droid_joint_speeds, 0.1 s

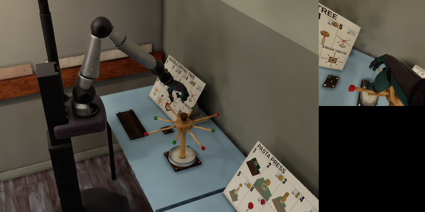R joints -1 19 -5 113 -8 11 13, 547 -29 1041, -1 0 -100, 99 -17 -1, 42, tips 15 18 124, 24 76 125, 6 75 125, -10 40 66, -22 39 60. Torso joints 740. Base. Camera -45 -1614 2115, 25 80 -55, 95 -30 0

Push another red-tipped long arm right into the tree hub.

[-0.51, 0.34, -0.67, -0.40, -0.04, 0.28, 0.74, 0.56, 0.000, 0.000, 0.000, 0.000, 0.000, 0.000, 0.000, 0.000, 0.000, 0.000, 0.000, 0.000, 0.000, 0.000, 0.000, 0.000, 0.000, 0.000, 0.00]
